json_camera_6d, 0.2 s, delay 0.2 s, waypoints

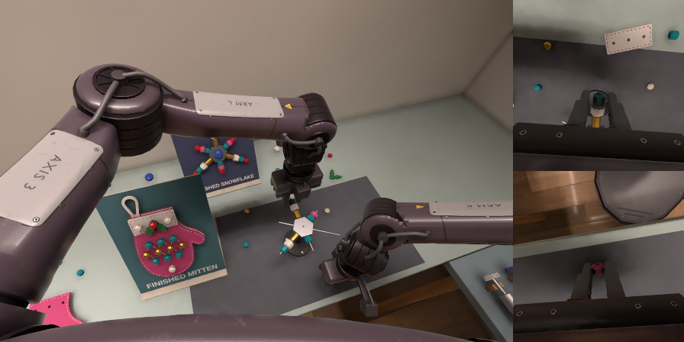R 205 276 649, 0 58 81, -98 18 -13, 17. L 93 75 667, 0 58 81, 95 -24 17, 25. Base. Head 2 54. Camera 1508, 0 -58 -82
{"right": {"position": [0.205, 0.276, 0.649], "rotation": [0.217, 0.795, -0.566, -0.976, 0.176, -0.128], "gripper": 0.017}, "left": {"position": [0.093, 0.075, 0.667], "rotation": [-0.297, -0.777, 0.554, 0.955, -0.243, 0.171], "gripper": 0.025}, "base": [0.000, 0.000, 0.000], "head": [0.028, 0.949]}

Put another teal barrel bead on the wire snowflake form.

{"right": {"position": [0.195, 0.257, 0.625], "rotation": [0.525, 0.693, -0.494, -0.851, 0.429, -0.303], "gripper": 0.000}, "left": {"position": [0.068, 0.049, 0.650], "rotation": [-0.298, -0.778, 0.553, 0.955, -0.242, 0.174], "gripper": 0.032}, "base": [0.000, 0.000, 0.000], "head": [0.018, 0.948]}
